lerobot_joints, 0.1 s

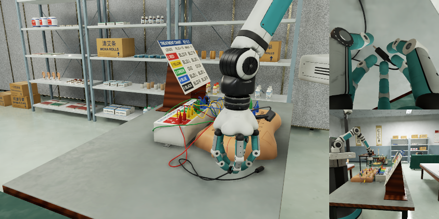R joints -95 47 100 0 33 -29, 10 539 76, 0 -1 -100, -56 83 -1, 39, tips 0 -41 146, 20 -6 146, 12 18 147, -12 17 147, -20 -7 147. Torso joints 767. Base. Camera -521 894 395, 92 -30 -27, -31 -95 -1
{"j1.pos": -95.3, "j2.pos": 47.0, "j3.pos": 99.7, "j4.pos": 0.0, "j5.pos": 33.5, "j6.pos": -28.9, "grip.pos": 25, "thumb_x.pos": 0.0, "thumb_y.pos": -40.7, "thumb_z.pos": 146.5, "index_x.pos": 19.8, "index_y.pos": -6.2, "index_z.pos": 146.5, "middle_x.pos": 12.3, "middle_y.pos": 17.6, "middle_z.pos": 147.2, "ring_x.pos": -12.4, "ring_y.pos": 16.8, "ring_z.pos": 146.8, "little_x.pos": -20.0, "little_y.pos": -6.6, "little_z.pos": 146.7, "t1.pos": 766.6, "forward.pos": 0.0, "left.pos": 0.0, "turn_left.pos": 0.0}

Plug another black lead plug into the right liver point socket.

{"j1.pos": -96.4, "j2.pos": 52.3, "j3.pos": 93.6, "j4.pos": 0.2, "j5.pos": 33.9, "j6.pos": -27.9, "grip.pos": 24, "thumb_x.pos": 0.0, "thumb_y.pos": -40.4, "thumb_z.pos": 146.5, "index_x.pos": 19.6, "index_y.pos": -6.2, "index_z.pos": 146.4, "middle_x.pos": 12.2, "middle_y.pos": 17.4, "middle_z.pos": 147.2, "ring_x.pos": -13.0, "ring_y.pos": 17.5, "ring_z.pos": 146.5, "little_x.pos": -20.3, "little_y.pos": -6.9, "little_z.pos": 146.7, "t1.pos": 766.6, "forward.pos": -0.1, "left.pos": 0.2, "turn_left.pos": 0.0}
